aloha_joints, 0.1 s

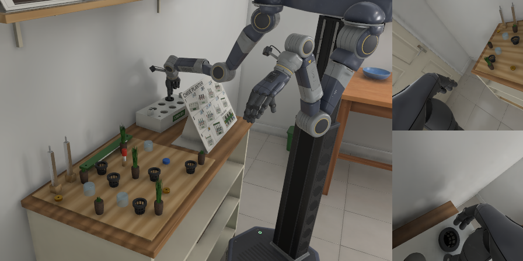R joints 60 36 15 46 -43 -63 66, 208 -735 109, 0 0 -100, -59 -81 0, 55, tips 15 11 125, 24 82 126, 6 81 125, -10 43 57, -22 41 52. L joints -13 26 1 126 -8 -115 5, 429 145 385, 0 0 -100, -100 0 0, 96, tips 15 12 123, 21 -106 124, 4 -106 125, -13 -107 122, -28 -104 102. Torso joints 835. Base. Camera 1225 860 835, -54 -71 -45, -81 58 5
[-0.227, 0.459, 0.025, 2.195, -0.145, -2.013, 0.095, 1.00, 0.015, 0.012, 0.123, 0.021, -0.106, 0.124, 0.004, -0.106, 0.125, -0.013, -0.107, 0.122, -0.028, -0.104, 0.102, 1.049, 0.634, 0.258, 0.803, -0.743, -1.092, 1.153, 0.58, 0.015, 0.011, 0.125, 0.024, 0.082, 0.126, 0.006, 0.081, 0.125, -0.010, 0.043, 0.057, -0.022, 0.041, 0.052, 0.835, 0.000, 0.000, 0.000]

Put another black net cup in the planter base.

[-0.226, 0.459, 0.026, 2.194, -0.144, -2.012, 0.094, 1.00, 0.015, 0.012, 0.123, 0.021, -0.106, 0.124, 0.004, -0.106, 0.125, -0.013, -0.107, 0.122, -0.028, -0.104, 0.102, 0.977, 0.587, 0.252, 0.937, -0.707, -1.167, 1.101, 0.61, 0.015, 0.010, 0.125, 0.024, 0.083, 0.126, 0.006, 0.083, 0.125, -0.010, 0.041, 0.060, -0.021, 0.039, 0.056, 0.835, 0.000, 0.000, 0.000]
